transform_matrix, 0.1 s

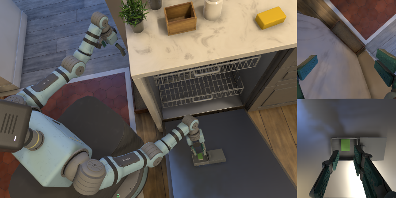R 395 -430 409, -24 -40 -88, 75 -65 9, 34. L 552 213 658, 0 0 -100, 0 100 0, 120. Camera 205 -493 1640, 20 35 -91, 60 -78 -17
right matrix: 0.613 0.753 -0.239 0.395 0.642 -0.651 -0.405 -0.430 -0.460 0.095 -0.883 0.409; gripper: 0.034
left matrix: -1.000 0.000 -0.002 0.552 0.000 1.000 0.001 0.213 0.002 0.001 -1.000 0.658; gripper: 0.120

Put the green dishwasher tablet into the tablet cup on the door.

right matrix: 0.612 0.749 -0.253 0.401 0.638 -0.657 -0.401 -0.420 -0.467 0.084 -0.880 0.450; gripper: 0.074
left matrix: -1.000 0.000 0.000 0.552 0.000 1.000 0.000 0.212 0.000 0.000 -1.000 0.658
